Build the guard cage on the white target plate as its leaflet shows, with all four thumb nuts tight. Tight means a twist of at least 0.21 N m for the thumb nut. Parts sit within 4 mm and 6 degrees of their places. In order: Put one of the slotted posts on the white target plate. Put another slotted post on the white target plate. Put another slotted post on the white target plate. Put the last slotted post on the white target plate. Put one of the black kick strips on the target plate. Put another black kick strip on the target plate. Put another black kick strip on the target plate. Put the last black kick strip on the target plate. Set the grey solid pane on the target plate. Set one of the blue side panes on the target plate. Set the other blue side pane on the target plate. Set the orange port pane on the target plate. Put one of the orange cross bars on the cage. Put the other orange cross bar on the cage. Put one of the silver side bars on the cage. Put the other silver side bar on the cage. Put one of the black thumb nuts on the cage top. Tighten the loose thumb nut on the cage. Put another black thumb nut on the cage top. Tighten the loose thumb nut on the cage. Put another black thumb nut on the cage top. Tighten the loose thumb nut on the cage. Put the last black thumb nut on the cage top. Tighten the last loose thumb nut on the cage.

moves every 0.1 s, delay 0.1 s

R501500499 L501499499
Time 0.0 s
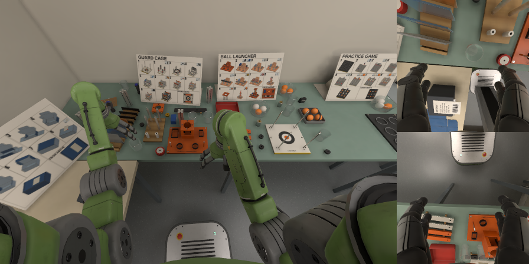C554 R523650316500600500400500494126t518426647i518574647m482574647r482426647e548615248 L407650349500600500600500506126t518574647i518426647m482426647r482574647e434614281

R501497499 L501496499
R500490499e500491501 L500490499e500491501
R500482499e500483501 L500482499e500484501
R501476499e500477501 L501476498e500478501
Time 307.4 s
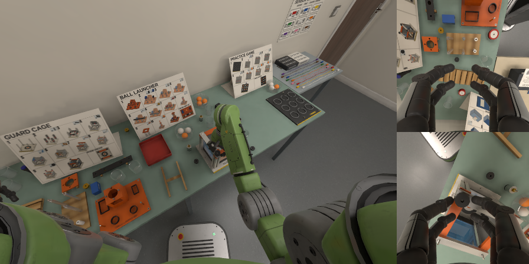C554 R526668340500600500409500543032t518476647i518524647m482522646r482478646e544622267 L344639270500600500551500414031t518523646i518477647m482477647r482523646e413603249

R492499499500444501500
R493500497500444501500
R493500495501444500500
R494499493501445500500
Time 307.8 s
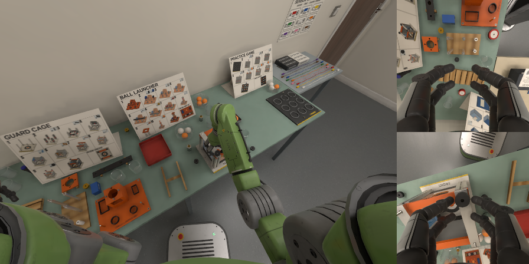C554 R523668340500600499408500460031t518476647i518523647m482523646r482477646e543618267 L344639270500600500551500414031t518523646i518477647m482477647r482523646e413603249

R495499492500444500500
R498499492500444500500e500496495
R499500491500444500500e501501494
R500500490500444500500e501504493
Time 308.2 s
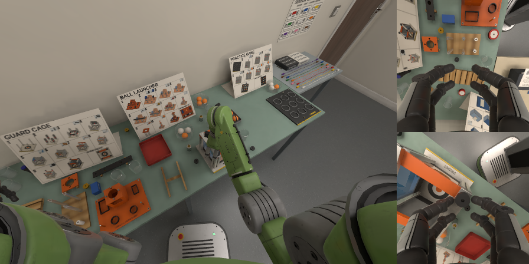C554 R520668338500600500469500405031t518476647i518523647m482523646r482477646e543616265 L344639270500600500551500414031t518523646i518477647m482477647r482523646e414603249

R502499490500444500500e502503493
R505499491500444500500e503501493
R506499492500444500500e503502494
R507500493500444500500e503502494
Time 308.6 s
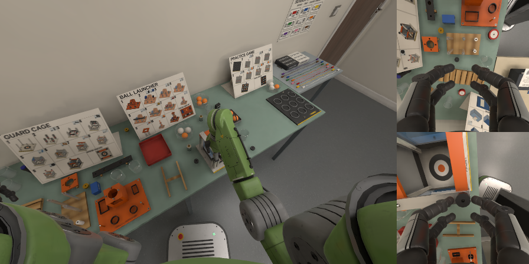C554 R521667334500600500551500414031t518476647i518523647m482523646r482477646e544617261 L344639270500600500551500414031t518523646i518477647m482477647r482523646e413602249

R508500494499444500500e502502495
R509499496499444500500e502501497
R510500498500444500500
R510500500500444500500
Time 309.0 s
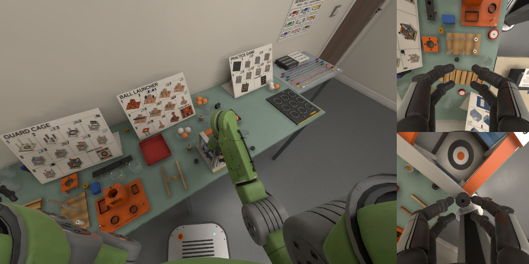C554 R524667332500600500598500481031t518476647i518523647m482523646r482477646e545617259 L344639270500600500551500414031t518523646i518477647m482477647r482523646e413602249

R509500501500448500500
R506500500500467500500
hold
hold
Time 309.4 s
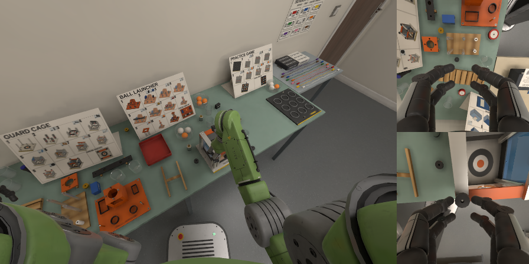C554 R527667332500600500589500546031t518476647i518523647m482523646r482477646e546614258 L344639270500600500551500414031t518523646i518477647m482477647r482523646e413602249

R501499500500500500500
hold
hold
R501500498500501500500t500503500i500497500m500498501r500502501
